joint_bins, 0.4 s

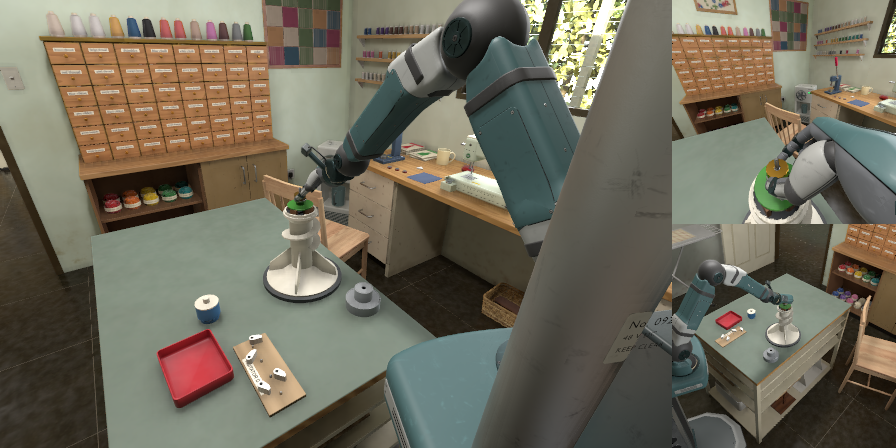R joints -20 31 104 -9 57, 676 269 280, 25 63 -74, 93 -37 0, 13, tips 15 27 124, 17 66 125, 6 43 71. Torso joints 693. Base. Camera -176 328 635, 87 -16 -46, -17 -99 2

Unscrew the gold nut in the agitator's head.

127 134 94 191 65 0 129 135 123 130 121 122 128 128 125 128 128 128 128
